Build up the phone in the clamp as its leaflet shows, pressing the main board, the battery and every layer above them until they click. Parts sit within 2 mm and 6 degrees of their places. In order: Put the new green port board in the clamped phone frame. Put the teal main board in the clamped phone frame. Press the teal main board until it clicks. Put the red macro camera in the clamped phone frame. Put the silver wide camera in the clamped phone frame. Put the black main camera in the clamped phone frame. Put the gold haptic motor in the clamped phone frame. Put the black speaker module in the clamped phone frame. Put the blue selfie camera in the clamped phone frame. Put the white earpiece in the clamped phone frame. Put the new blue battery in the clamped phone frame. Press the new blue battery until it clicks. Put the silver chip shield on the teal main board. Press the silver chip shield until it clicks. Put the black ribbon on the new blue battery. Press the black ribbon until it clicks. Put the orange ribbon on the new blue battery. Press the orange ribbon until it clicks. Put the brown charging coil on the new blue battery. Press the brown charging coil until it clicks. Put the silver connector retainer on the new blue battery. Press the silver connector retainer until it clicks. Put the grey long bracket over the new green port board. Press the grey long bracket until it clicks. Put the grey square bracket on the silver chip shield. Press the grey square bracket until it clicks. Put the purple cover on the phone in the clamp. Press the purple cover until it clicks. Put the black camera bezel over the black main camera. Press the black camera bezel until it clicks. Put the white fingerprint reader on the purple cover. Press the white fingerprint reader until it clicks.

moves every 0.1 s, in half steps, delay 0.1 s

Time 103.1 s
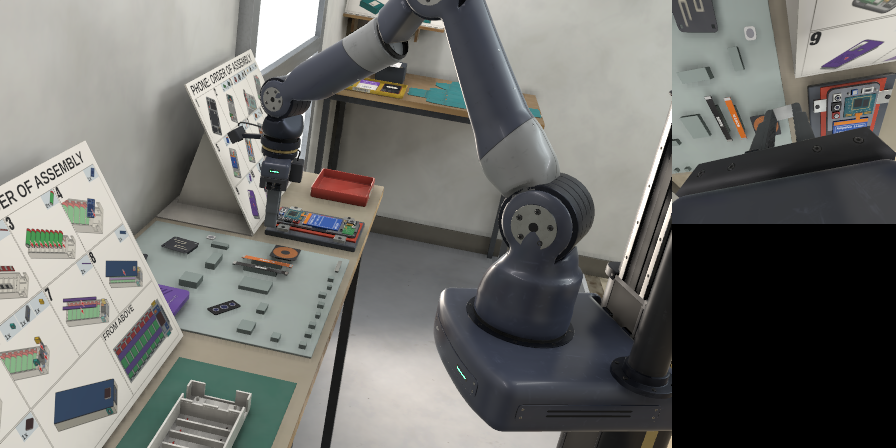C523 R491634571499600500515501599026e543519534

R533500599
R528506592
R526510581
R520520554
R509524528
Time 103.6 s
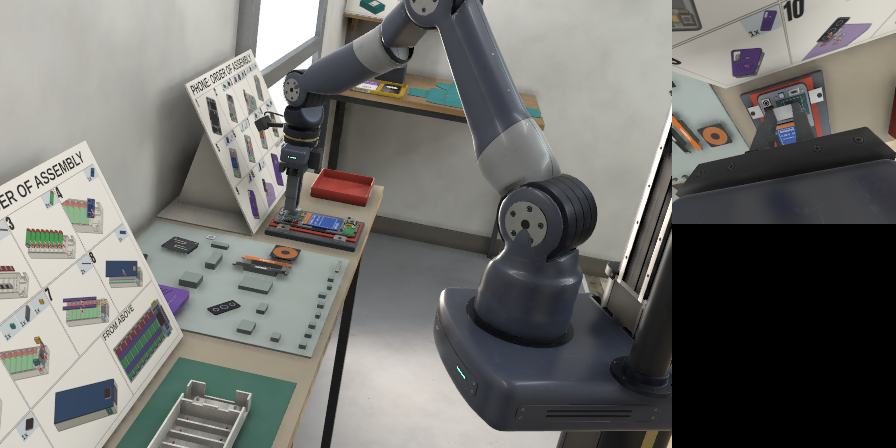C523 R498637593499600499519501598026e545525546

R502516511
hold
hold
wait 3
R501500497
hold
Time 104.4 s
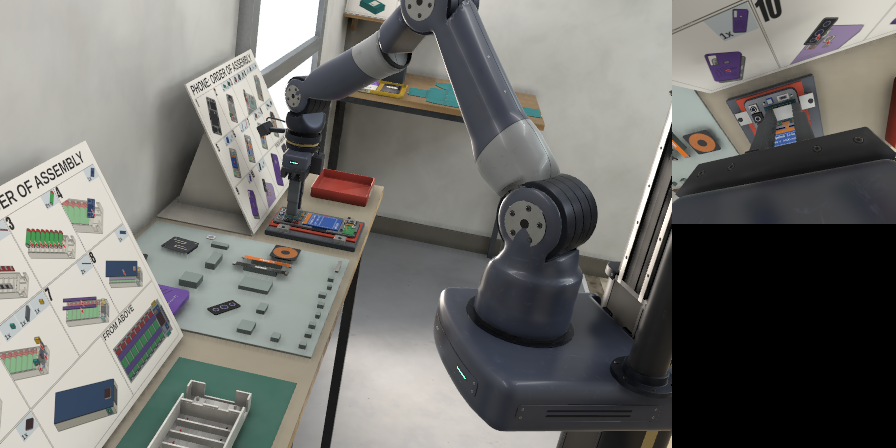C523 R498639595499600500519500598026e544526547

hold
R501498497
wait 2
R502500499
R502502499
hold
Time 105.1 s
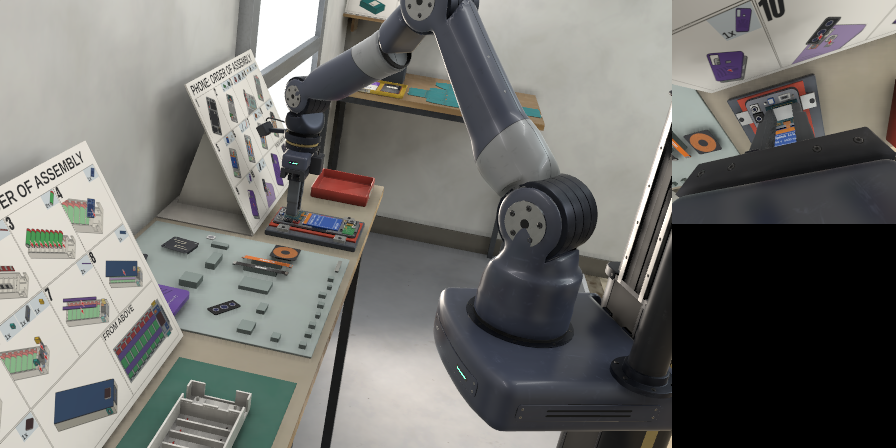C523 R498639594499600500519500598026e544526547

R502502499
R502502499
R502502499
hold
hold
R500500500500500500505
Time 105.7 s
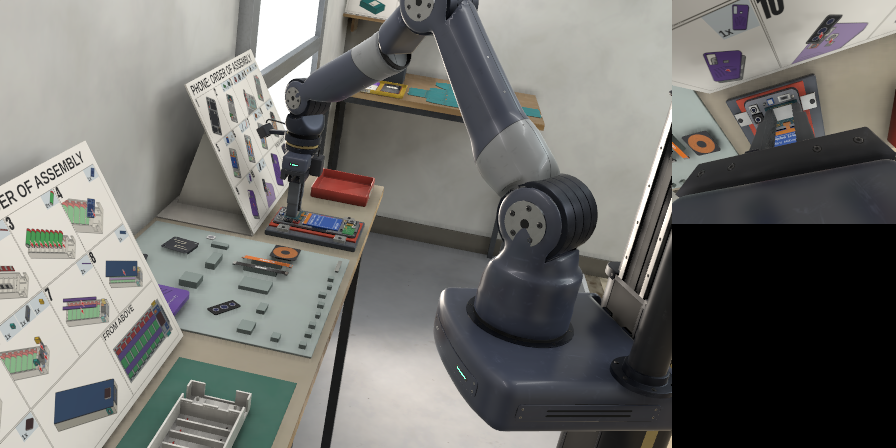C523 R498640594499600500519500598026e544527548

hold
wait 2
R502496499
R501492497
R501492497
hold
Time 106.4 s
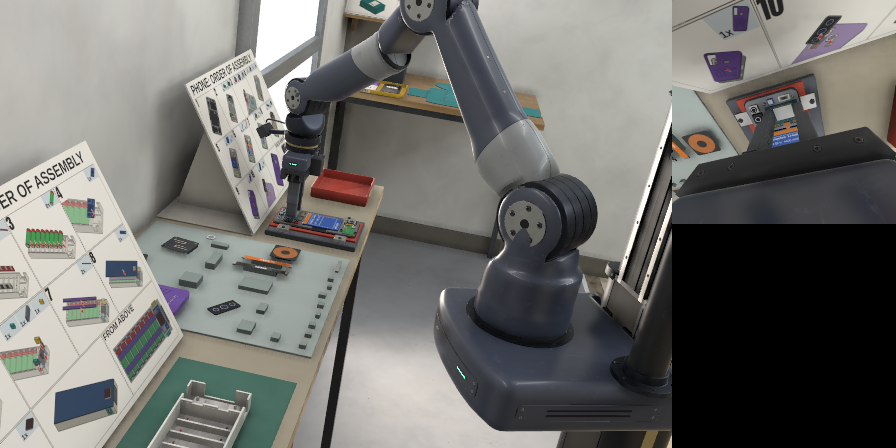C523 R498639594499600500519500598031e544526547

R502498499
hold
hold
R502498499500500500484
hold
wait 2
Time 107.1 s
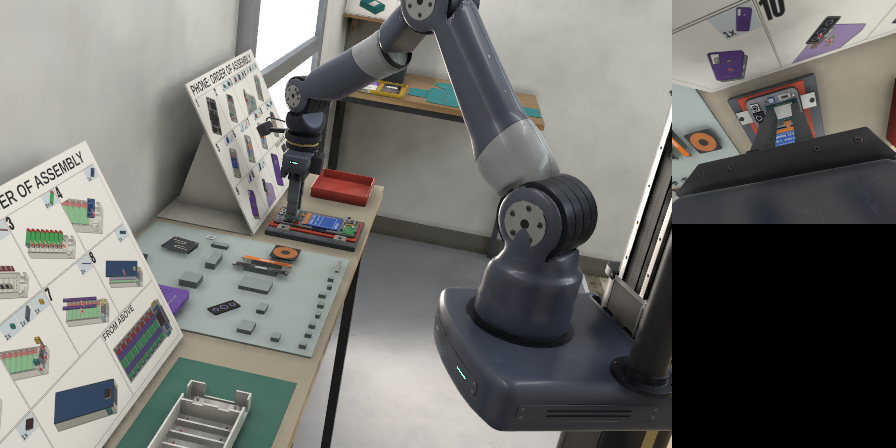C523 R498639594500600500519500598015e544526547

hold
hold
R500502500
R500506500
R500510500
R502512499
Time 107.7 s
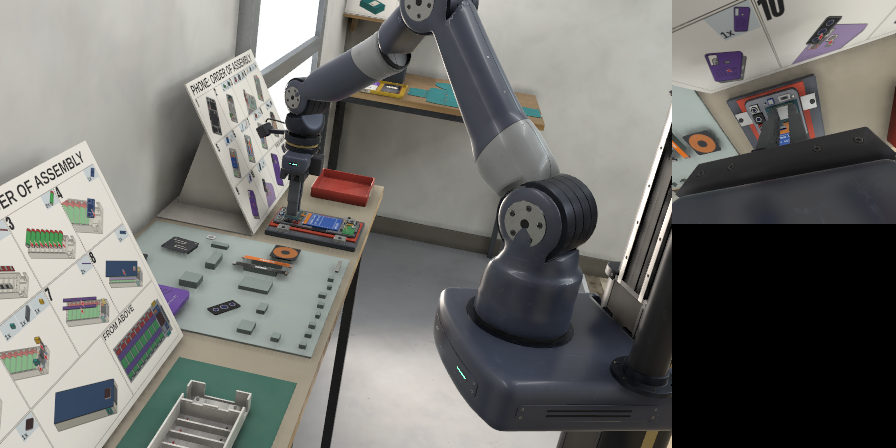C523 R498640594500600500519500598015e544527548

R502516499
R502518499
R502512499
R502504499
R502500499
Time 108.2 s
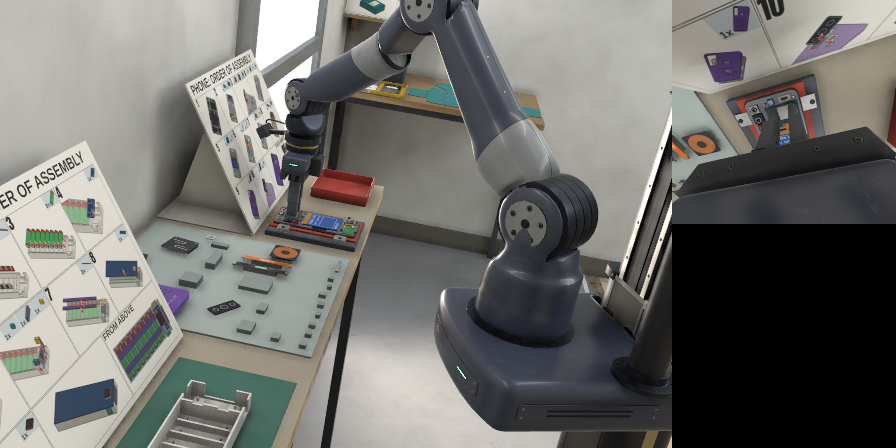C523 R498640595499600500519500598014e544527548

hold
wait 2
R498480487500500500503
R496462469
R489466437
R485486409
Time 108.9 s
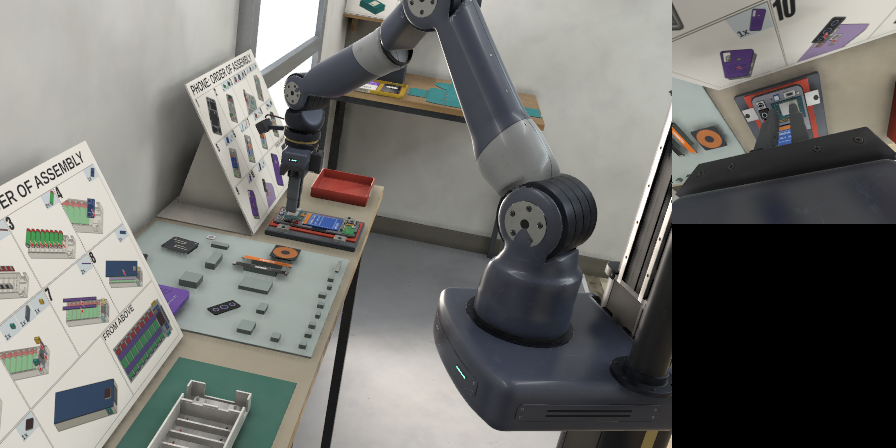C523 R497635590499600500519500598017e545522542

R483496396
R482498394
R483498396
R482500394
R482500394
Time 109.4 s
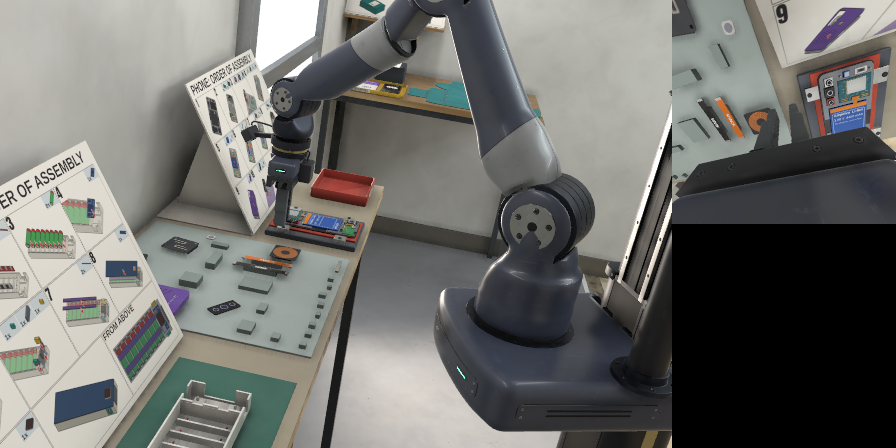C523 R492634562500600500519500598017e544516528

R481502397
R484506405
R487516417
R491528448
R497534478
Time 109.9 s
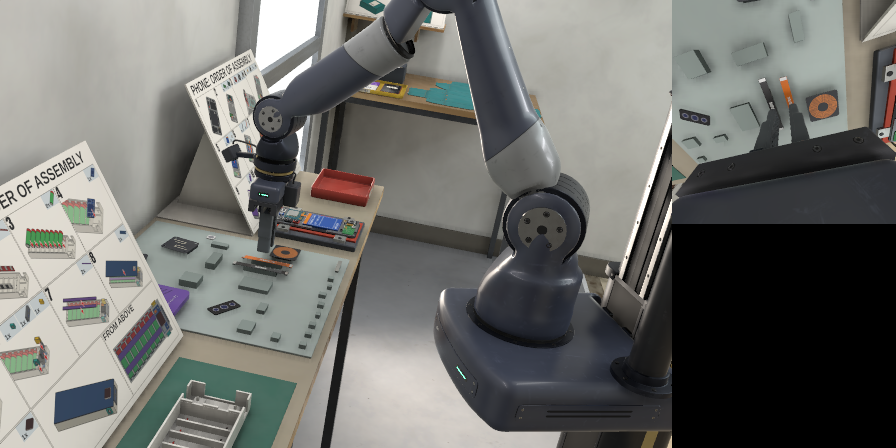C523 R488637537500600500519500598017e540515518

R499522496
R500506500498500501500
hold
hold
hold
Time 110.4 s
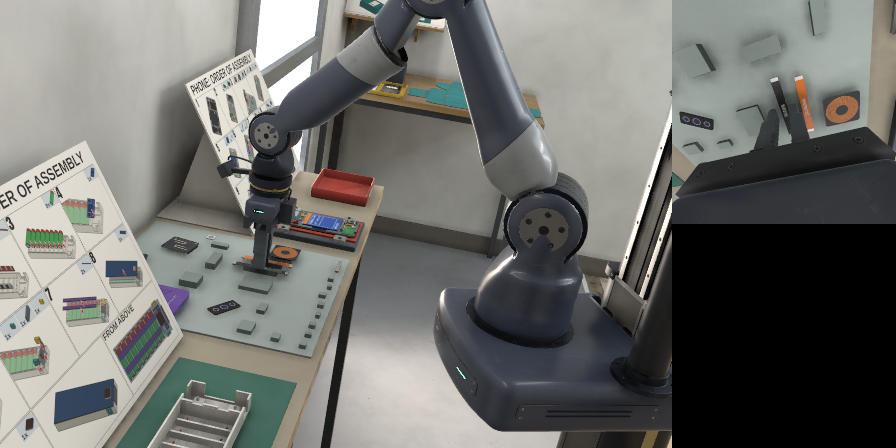C523 R487641535500600499519501598017e539516518

hold
hold
R501500502
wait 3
R502506499
R502512499
R503510501
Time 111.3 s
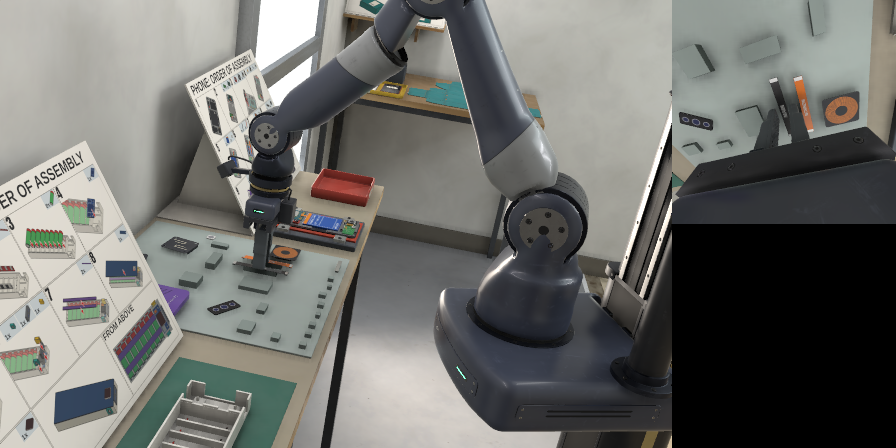C523 R487642536500600499519501598017e538517518

hold
hold
hold
R500498500500500500497
hold
R500500500500500500497
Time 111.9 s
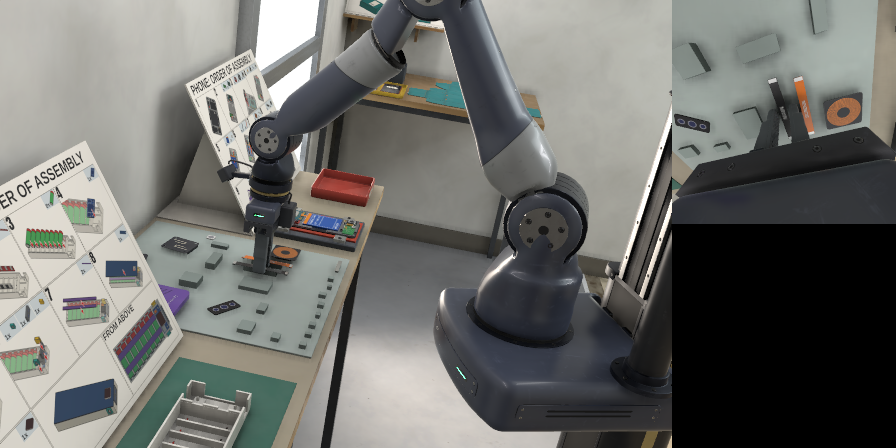C523 R487643536500600499519501598015e538517519

R502500499500500500497
hold
R502498499500500500497
hold
R501500502
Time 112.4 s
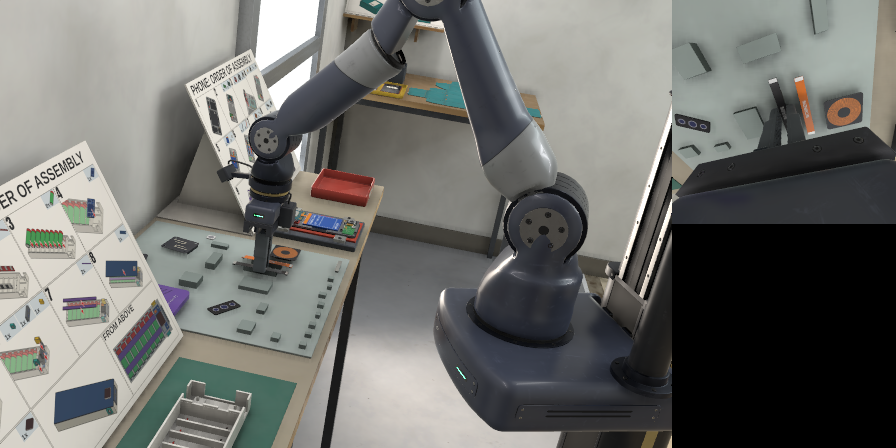C523 R487643536500600499519501598010e538517518

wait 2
R503474505
R508452516
R523456545
R537472574
R546488590
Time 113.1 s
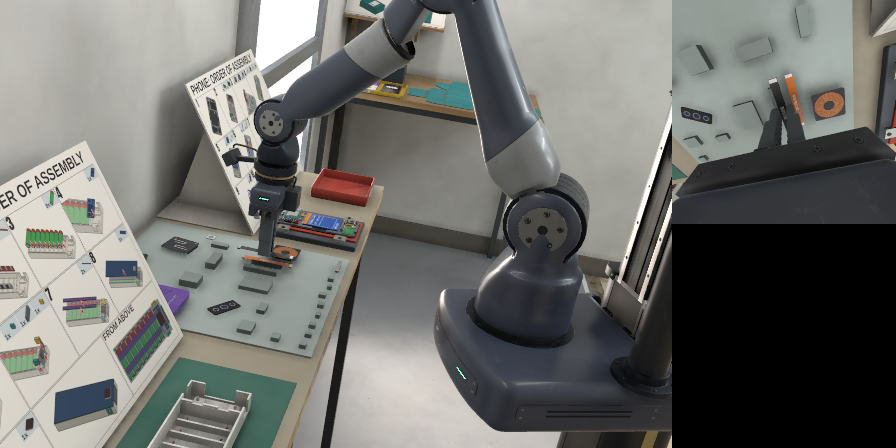C523 R491635542500600499519501598010e545513521

R548496593
R549500595
R549500595
R547500591
R547500591
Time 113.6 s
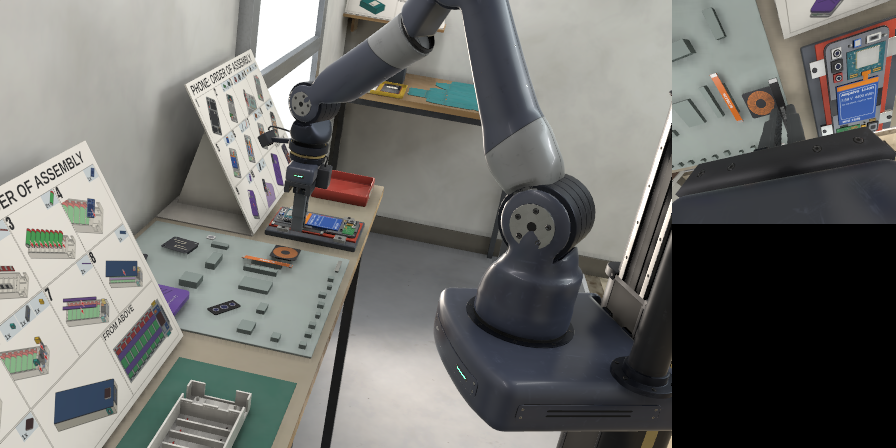C523 R504634568499600499519501598010e551514533

R545502588
R539508575
R526518550
R512526525
R504518509
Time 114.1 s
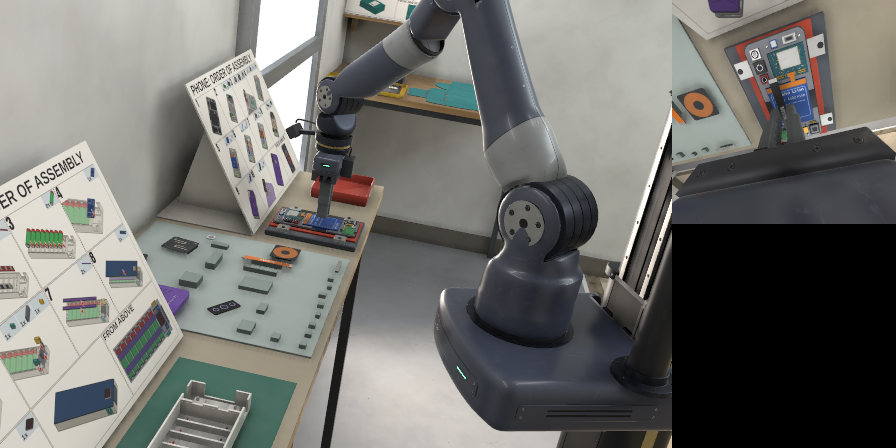C523 R513637587499600499519501598010e553518543

R501506502
hold
hold
hold
hold
hold
